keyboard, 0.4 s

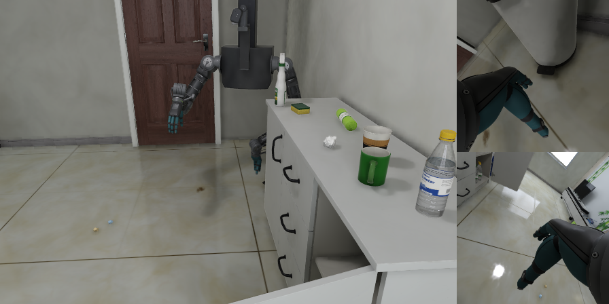R -290 615 1845, 0 100 0, -21 0 -98, 96, tips 15 -12 123, 21 106 124, 4 106 125, -13 107 122. L 198 1063 2196, -6 97 -24, -20 -25 -95, 96, tips 15 12 123, 21 -106 124, 4 -106 125, -13 -107 122. Base. Camera 1281, 0 38 92, 100 1 0

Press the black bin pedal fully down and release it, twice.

R> f35 L> f35
